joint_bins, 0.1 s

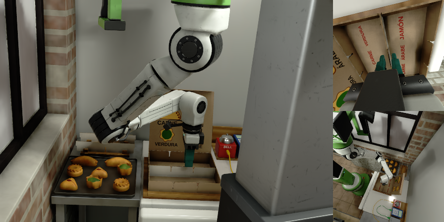R joints -51 45 104 115 -43 -97 40, 620 -142 77, 1 -1 -100, -96 28 -1, 20. Torso joints 602. Base. Camera -514 373 696, 89 -32 -33, -32 -95 7

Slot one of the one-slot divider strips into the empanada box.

121 135 127 132 126 129 132 54 128 128 128 128
